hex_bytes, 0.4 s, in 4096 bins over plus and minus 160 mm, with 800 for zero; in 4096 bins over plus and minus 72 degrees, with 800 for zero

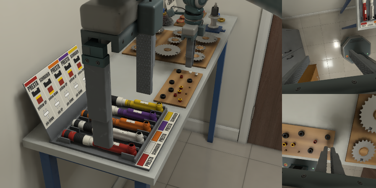R 191 641 1260, 0 100 0, 38 0 93, 10. L -19 290 427, 0 100 0, 38 0 92, 128. Base. Camera 1542, 0 53 85, 100 -1 0

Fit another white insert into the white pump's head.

8008008D6800800800EF5800800800800800800000800800800
